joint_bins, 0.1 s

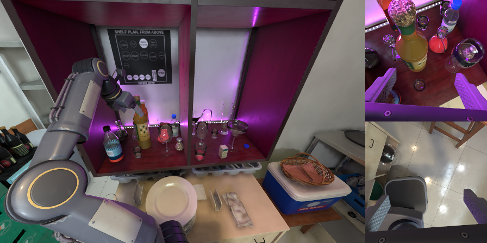R joints -13 -11 2 93 -22 93 11, 332 -270 505, 17 0 -99, 0 -100 1, 110. L joints -7 -30 -43 60 -29 90 -26, 107 637 592, 44 33 -83, 57 -82 -2, 88. Torso joints 590. Base. Head 58 30. Camera 18 77 840, 47 73 -50, 84 -54 0

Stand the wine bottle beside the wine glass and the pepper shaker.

128 128 128 128 128 128 128 255 122 129 123 124 129 128 126 203 128 128 128 128 128 128
